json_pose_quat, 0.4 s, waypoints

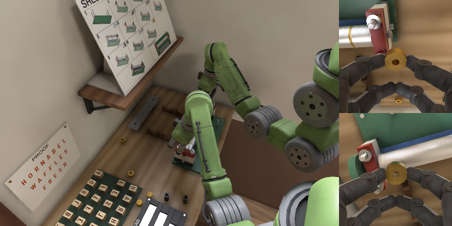R 457 -410 960, 7 -1 -100, 14 99 0, 19, tips 18 -17 147, 18 19 146, -18 6 142, -18 -6 142. L 440 -123 963, 25 -5 -97, 1 100 -4, 20, tips 18 18 146, 18 -18 146, -18 -5 142, -18 6 142. Base. Camera 211 371 1678, 34 -62 -71, -87 -49 2
{"right": {"position": [0.457, -0.410, 0.960], "rotation": [0.037, 0.071, 0.997, -0.003], "gripper": 0.019, "thumb": [0.018, -0.017, 0.147], "index": [0.018, 0.019, 0.146], "middle": [-0.018, 0.006, 0.142], "ring": [-0.018, -0.006, 0.142]}, "left": {"position": [0.440, -0.123, 0.963], "rotation": [0.128, 0.001, 0.992, -0.023], "gripper": 0.020, "thumb": [0.018, 0.018, 0.146], "index": [0.018, -0.018, 0.146], "middle": [-0.018, -0.005, 0.142], "ring": [-0.018, 0.006, 0.142]}, "base": [0.000, 0.000, 0.000]}

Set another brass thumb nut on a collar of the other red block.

{"right": {"position": [0.438, -0.450, 0.959], "rotation": [-0.002, -0.019, 1.000, -0.001], "gripper": 0.005, "thumb": [0.018, -0.002, 0.141], "index": [0.018, -0.002, 0.138], "middle": [-0.018, -0.002, 0.138], "ring": [-0.018, 0.001, 0.138]}, "left": {"position": [0.405, -0.153, 0.963], "rotation": [0.123, -0.040, 0.992, -0.003], "gripper": 0.005, "thumb": [0.018, 0.012, 0.144], "index": [0.018, -0.010, 0.144], "middle": [-0.018, -0.009, 0.144], "ring": [-0.018, 0.009, 0.144]}}
